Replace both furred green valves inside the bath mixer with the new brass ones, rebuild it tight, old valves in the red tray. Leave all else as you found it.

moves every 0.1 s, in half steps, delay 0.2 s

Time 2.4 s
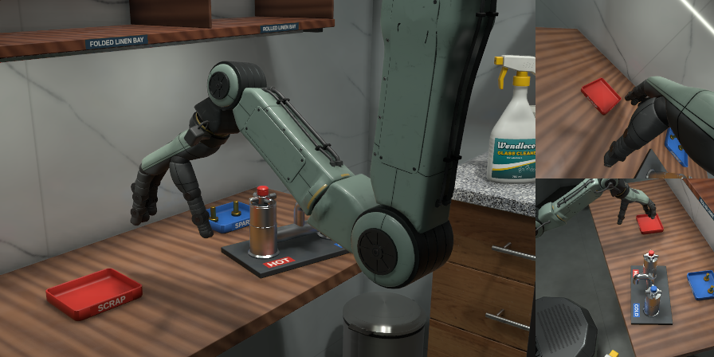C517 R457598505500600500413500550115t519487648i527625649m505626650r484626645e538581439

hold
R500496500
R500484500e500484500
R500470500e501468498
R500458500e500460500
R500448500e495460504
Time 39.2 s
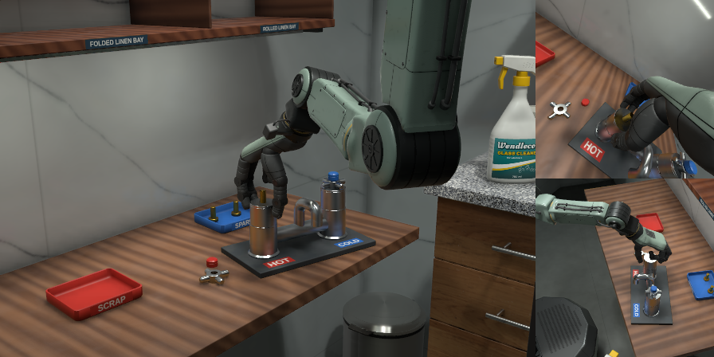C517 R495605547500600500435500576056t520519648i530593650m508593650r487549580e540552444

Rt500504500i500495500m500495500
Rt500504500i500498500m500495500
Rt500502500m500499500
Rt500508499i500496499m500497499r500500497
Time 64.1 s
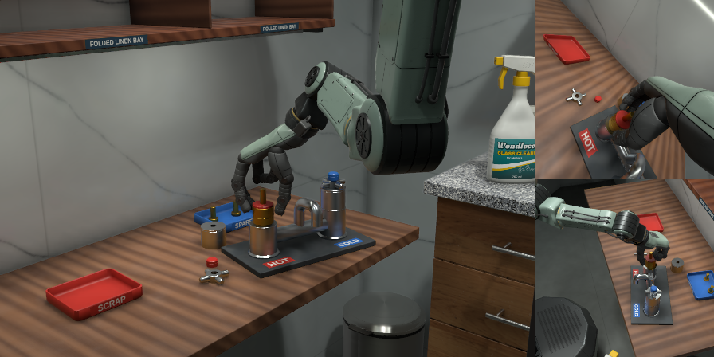C517 R495605547500600499413500550047t520523649i531589650m508589650r487548580e539550454

R499500502501556498500
R498500499503554499500
R498500499503552499500
R500500500501550498500
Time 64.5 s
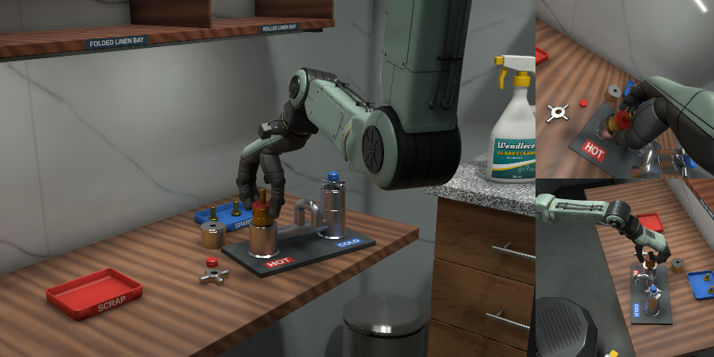C517 R495605547500600499444501583047t520523649i531589650m508589650r487548580e540552444

R500500500500552500500
R498500499500552500500
R498500499500552500500
R500500500500554500500
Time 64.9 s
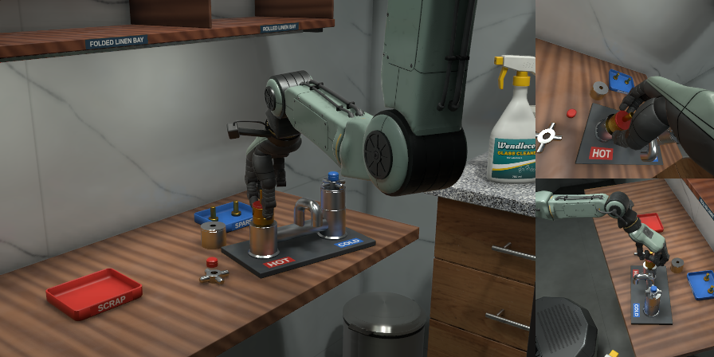C517 R495605547500600500481500598047t520523649i531589650m508589650r487548580e540552440

R500500500500556500500
R499500502500558500500
R499500502498564499500
R497500501498570499500
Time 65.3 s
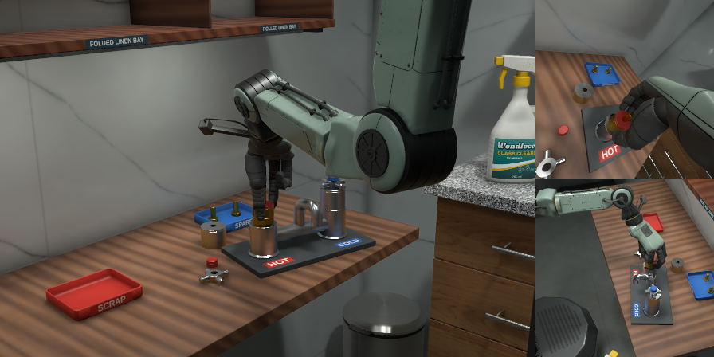C517 R495605547499600500524500597047t520523649i531589650m508589650r487548580e538552442

R497500501498574499500
R500502500498576499500
R500500500498578499500
R500500500498576499500
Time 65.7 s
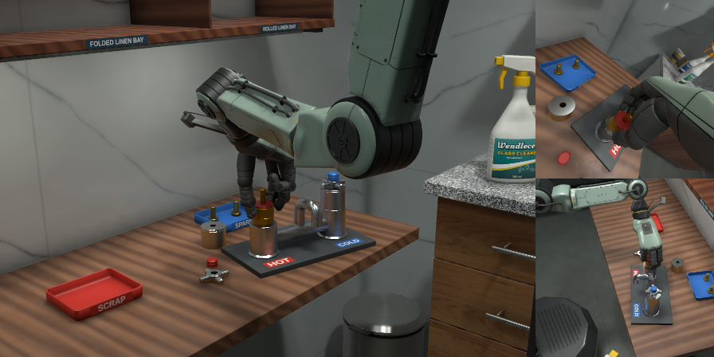C517 R495605547500600501571500571047t520523649i531589650m508589650r487548580e530550452

R499500502498560499500
R499500502497544501500
R501500498497524501500
R501498498
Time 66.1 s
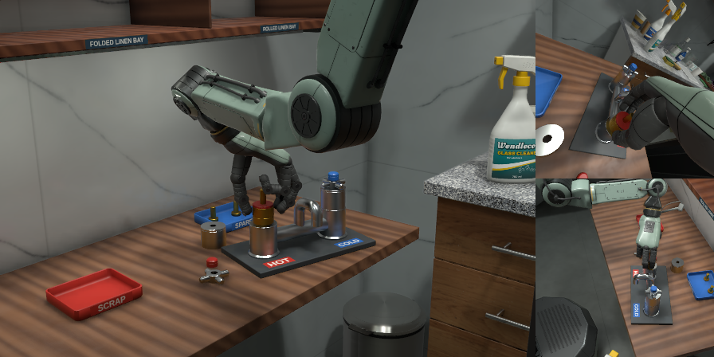C517 R495606547500600501596499527047t520523649i531589650m508589650r487548580e519545465

hold
hold
Rt500501500i500497500m500498500
Rt500505500i500494500m500495500
